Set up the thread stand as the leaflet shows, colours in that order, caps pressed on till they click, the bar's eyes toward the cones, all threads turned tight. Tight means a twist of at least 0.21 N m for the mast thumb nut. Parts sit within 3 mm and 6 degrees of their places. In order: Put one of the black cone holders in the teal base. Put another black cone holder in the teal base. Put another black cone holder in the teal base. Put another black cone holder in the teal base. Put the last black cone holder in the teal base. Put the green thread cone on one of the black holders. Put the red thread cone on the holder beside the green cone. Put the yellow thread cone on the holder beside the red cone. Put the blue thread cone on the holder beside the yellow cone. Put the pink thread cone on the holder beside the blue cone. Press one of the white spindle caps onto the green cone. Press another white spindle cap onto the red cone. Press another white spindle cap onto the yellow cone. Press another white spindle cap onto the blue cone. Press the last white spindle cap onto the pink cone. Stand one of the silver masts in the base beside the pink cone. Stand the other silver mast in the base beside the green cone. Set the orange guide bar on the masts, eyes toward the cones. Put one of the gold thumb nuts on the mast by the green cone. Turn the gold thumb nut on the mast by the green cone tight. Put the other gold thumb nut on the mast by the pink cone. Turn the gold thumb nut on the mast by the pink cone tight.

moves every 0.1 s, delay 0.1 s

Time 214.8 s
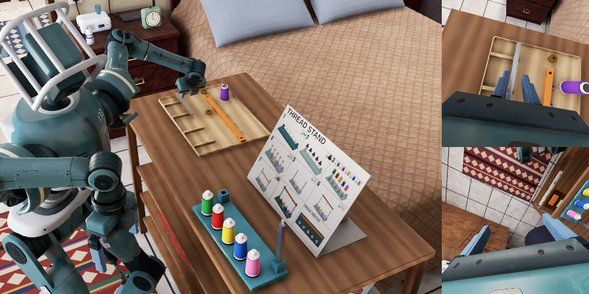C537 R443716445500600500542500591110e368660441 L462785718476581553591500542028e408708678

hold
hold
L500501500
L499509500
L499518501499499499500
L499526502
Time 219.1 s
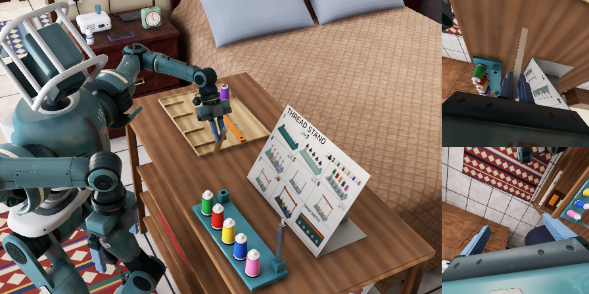C537 R443716445500600500542500591110e368660441 L499765605527583451588499547013e423722678

L504488443485500492500e518499498
L504487444485500492500e521499497
L504488447486500493500
L503492457488500494500
L502498469490500495500
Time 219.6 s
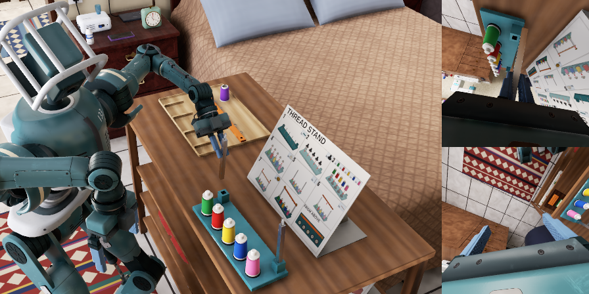C537 R443716445500600500542500591110e368660441 L500759579536566434588500547013e435720676

L501505483493500496500
L500510493495500497500
L500507498497500498500
hold
hold
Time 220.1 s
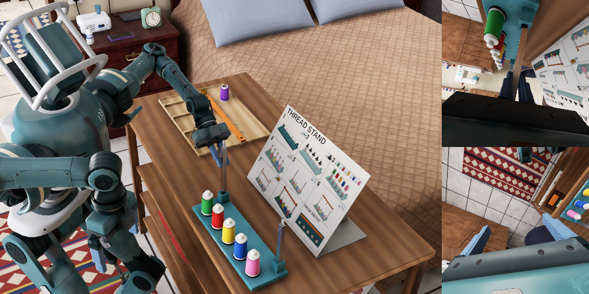C537 R443716445500600500542500591110e368660441 L501762574539558428588499547013e437719676

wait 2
L500501500
L500502500
L500502500
L499502500499499500500
L499503499
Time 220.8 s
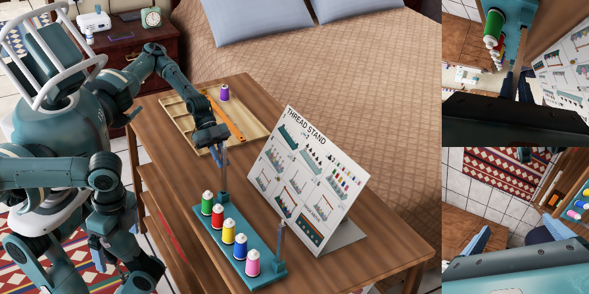C537 R443716445500600500542500591110e368660441 L501763574539558428588500548013e437719676

L499504499
L500505500
L500505501
L500505500
L500506500
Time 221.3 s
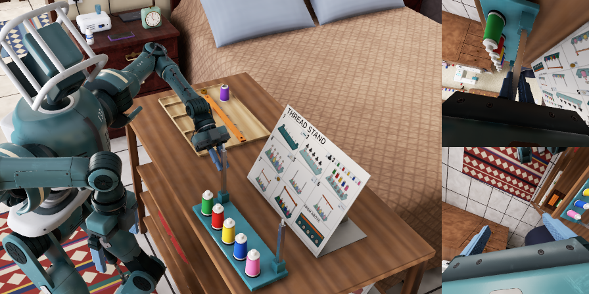C537 R443716445500600500542500591110e368660441 L500765574539557428588500548013e438719675

L500506500
L500505500
L500505500
L500505500
L500505500
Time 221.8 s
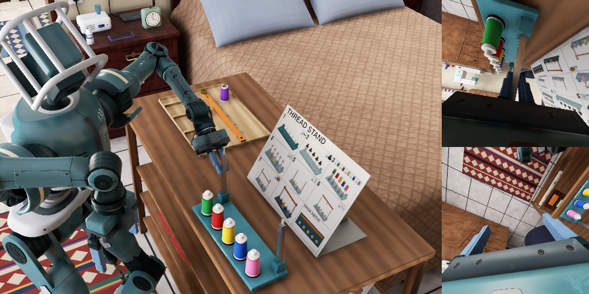C537 R443716445500600500542500591110e368660441 L500769574539557428588500548013e439719675

L500506500
L500506500
L500505500
L500505500
L500505500
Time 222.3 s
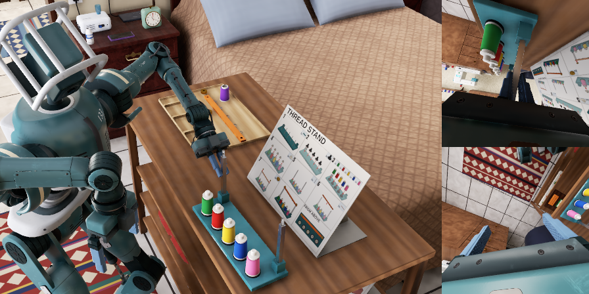C537 R443716445500600500542500591110e368660441 L500772574540557428588500548013e440718675

L500505500
L500506500
L500500500
hold
hold
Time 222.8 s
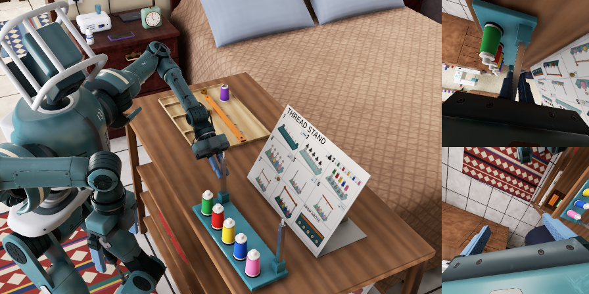C537 R443717445500600500542500591110e368660441 L500773574539557428588500548013e441718675

hold
hold
hold
L500500500500500500515
hold
hold
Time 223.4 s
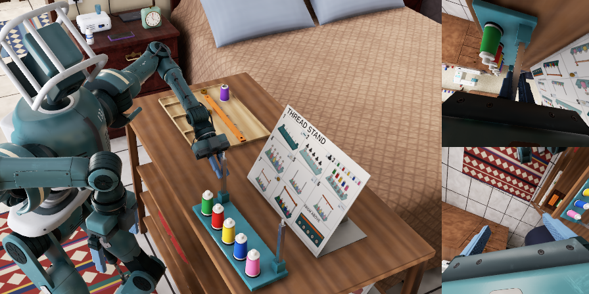C537 R443716445500600500542500591110e368660441 L500773574539557428588500548023e441718675

hold
L500500501
L497496506
L494491513500500500508
L493487524500500501500
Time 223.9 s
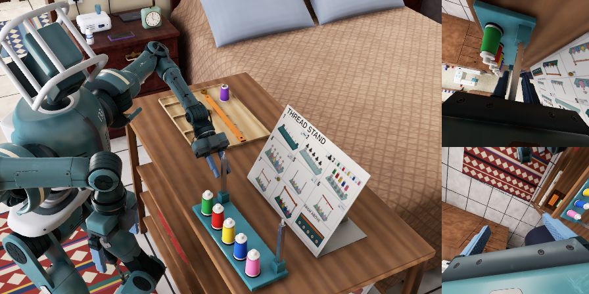C537 R443716445500600500542500591110e368660441 L499770578539557428588500548032e436718676

L493485535500499503500e455503508
L495489539499492511500e458505505
L500495539497485520500e473503501
L507502540497481525500e485500501
L511506542497480526500
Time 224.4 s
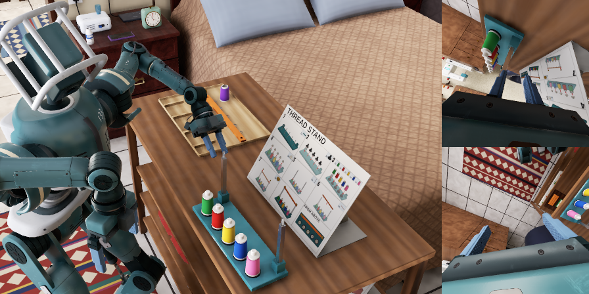C537 R443716445500600500542500591110e368660441 L499767600536567435570527566036e418719678

L512508543497479525500
L512508543498478523500
L512508542499477522500
L511508542499476522500e505495500
L510508543500475521500e506495500
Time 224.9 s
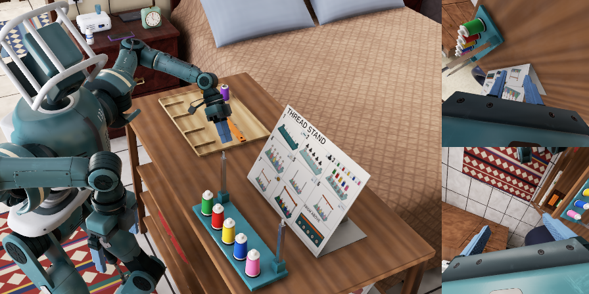C537 R443717445500600500542500591110e368660441 L505771621530578445524550583036e419716678

L509508544500475521500e507494500
L507508543501475520500e507494501
L505508543501474518500
L503507544502473517500
L501507543502473517500
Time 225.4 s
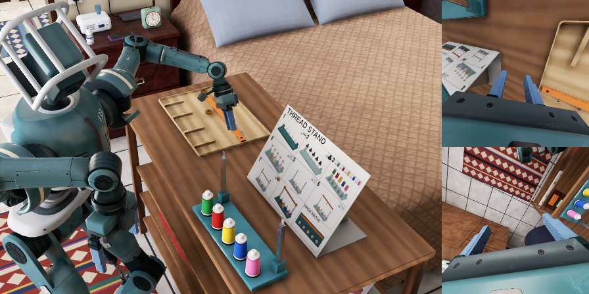C537 R443716445500600500542500591110e368660441 L508775646523588458463547580036e422712678

L499507543502472516500
L498507544503472515500
L496507545504471514500
L494507544504471513500
L493507544504471512500e505498499
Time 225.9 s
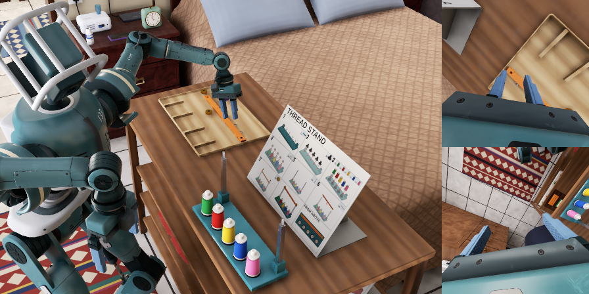C537 R443716445500600500542500591110e368660441 L507779670515595473416526547036e426709678

L492507545505470511500e506501500
L491507545506470511500
L491506544506470510500
L490507544507470508500
L491506543508471507500
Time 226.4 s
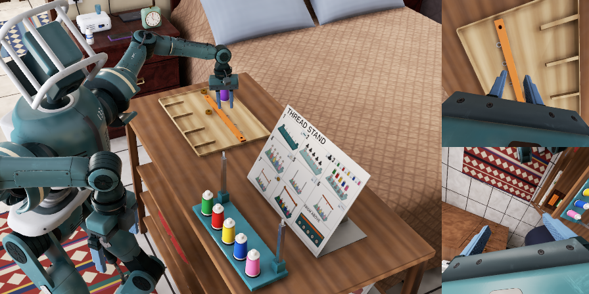C537 R443717445500600500542500591110e368659441 L502783695506599489400505494036e430708677

L492506536507475505500
L495506526505480504500
L497507515504486503500
L498508507503490501500
L499505503502495500500
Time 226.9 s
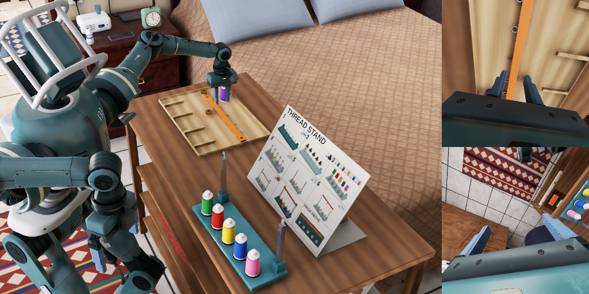C537 R443716445500600500542500591110e368659441 L499787708501600499408500460036e434708676

hold
hold
hold
hold
L500510499
L500520498
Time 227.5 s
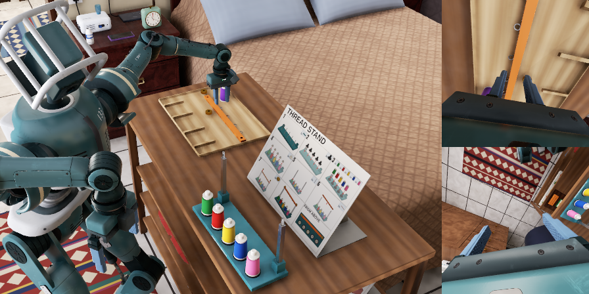C537 R443716445500600500542500591110e368659441 L499789708501600500409501459036e435709676

L501528498
L500531499
L500526499
L500517500
hold
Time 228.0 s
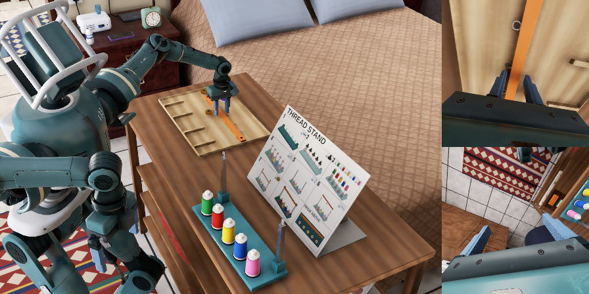C537 R443716445500600500542500591110e368659441 L499802707501600500409501459036e441712675

L500502500
hold
L500500500500500500464
hold
hold
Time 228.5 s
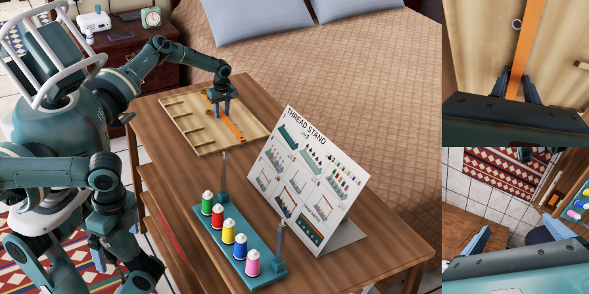C537 R443716445500600500542500591110e368659441 L499803707501600500409501459024e441712675

hold
hold
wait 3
L500492500
L500482499
L499470496
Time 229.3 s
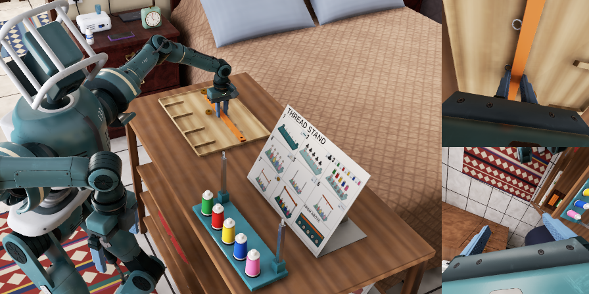C537 R443716445500600500542500591110e368659441 L499801707501600500409501459021e439711675

L499461490500502500500
L499460478499510500500e475492505
L499465465499519500500
L499473456500524500500
L499479452500526500500
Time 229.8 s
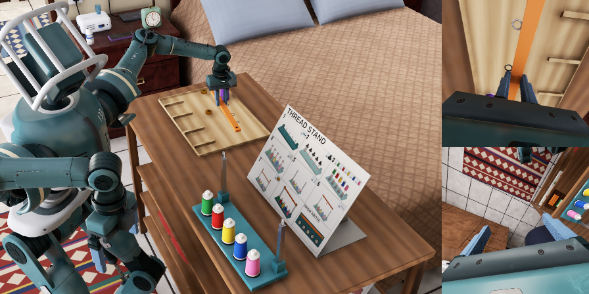C537 R443716445500600500542500591110e368660441 L499782695501600500402501478021e427705677

L498483450499526501500
L498484449499525501500
L498484449499525500500
L498483449499525500500
L499483449499525501500e506504500
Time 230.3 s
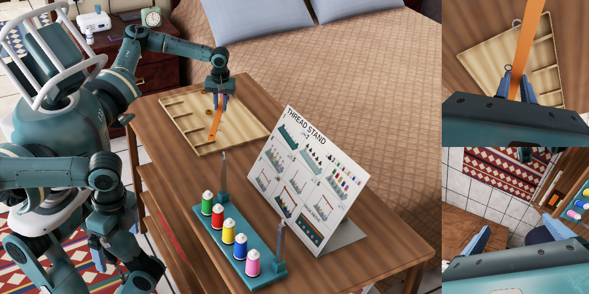C537 R443716445500600500542500591110e368660441 L497771664501600500405501532021e423703677

L500484449499525501500e510506500
L501484449499525500500e517506498
L501483449500525500500e520508498
L503483449500526500500
L504483450499526501500
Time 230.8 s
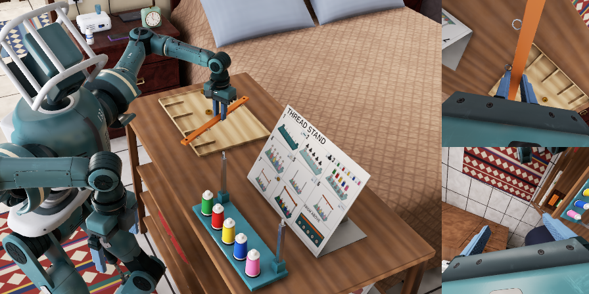C537 R443716445500600500542500591110e368660441 L497762639501600500428501569021e433707676

L505483450499525501500
L506483450500525500500
L507483450500525500500
L508483450500525500500
L509483450499525500500
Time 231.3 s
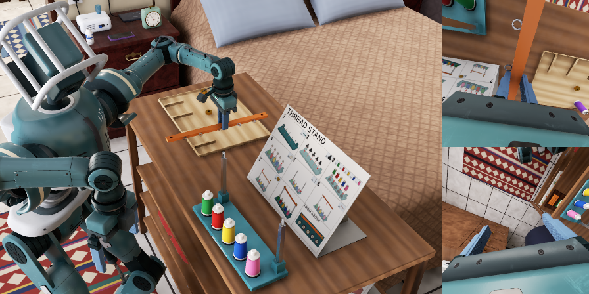C537 R443716445500600500542500591110e368660441 L500752611500600500469500595021e456713668

L510483451499525500500
L511483451500525501500
L512483451500525500500e541500459
L513483451500525500500e535491460
Re500500500 L514482452499525500500e529482459
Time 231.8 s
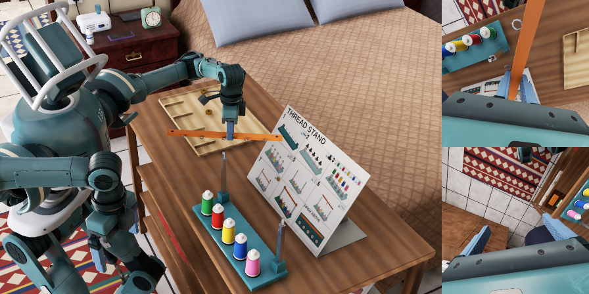C537 R443717445500600500542500591110e368660441 L506743584500600500518500598021e480714646

L514483452499525500500e523475461
L515483452500525500500e519471459
L515483451500525500500e515469457
L515483452499525499500e511470456
L515485453499526499500e508477455
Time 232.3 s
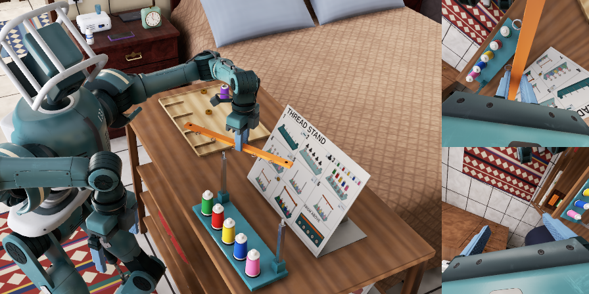C537 R443717445500600500542500591110e368660441 L514733557499600500562500578021e490699622

L515490454499527500500
L512501461499523500500
L509513471500516500500
L506525482500508500500
L503532490
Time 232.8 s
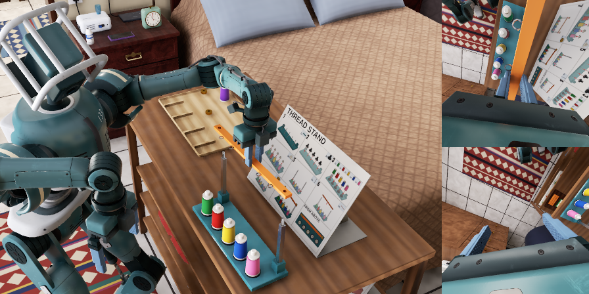C537 R443716445500600500542500591110e368660441 L521733537499600500588500548021e493698603

L501526496
L500515499
L500507500
hold
L500500501500501500500
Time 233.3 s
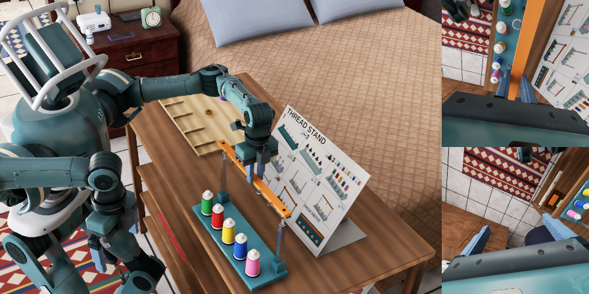C537 R443716445500600500542500591110e368660441 L521743535499600500588501547021e494702603

hold
hold
hold
L500501500
L500503500
L500504500500500499500
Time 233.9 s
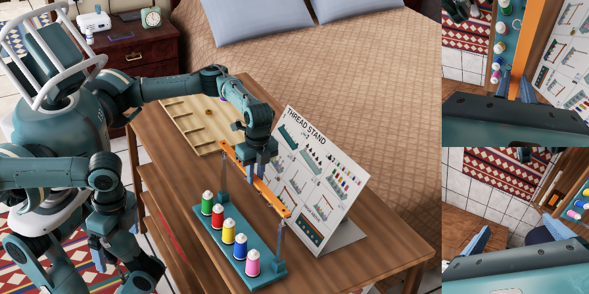C537 R443716445500600500542500591110e368660441 L522744535499600500588501547021e494702604

L500504500
L499504500
L499504500499500500500
L500505500
L500505501
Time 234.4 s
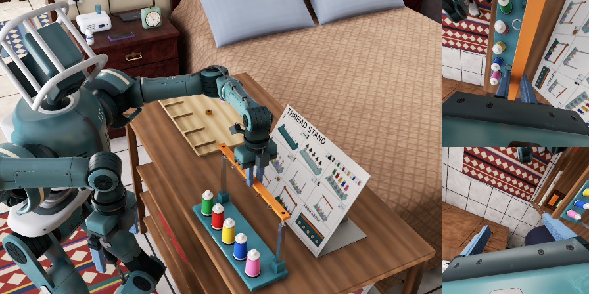C537 R443716445500600500542500591110e368660441 L521746535500600499589500547021e494704605

L500505501e500499501
L500505500e500499500
L500505499e500500500
L500506500
L499505500
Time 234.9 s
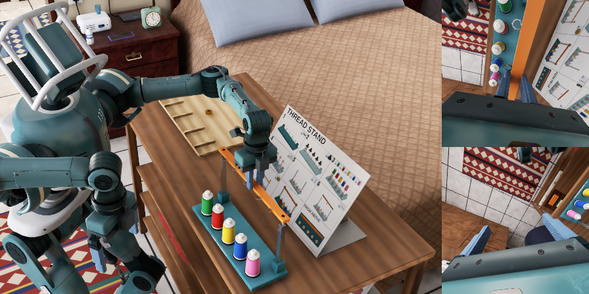C537 R443716445500600500542500591110e368660441 L521750535500600499589500547021e494704605

L499505500
L500505500
L501506500
L500505500
L500505500
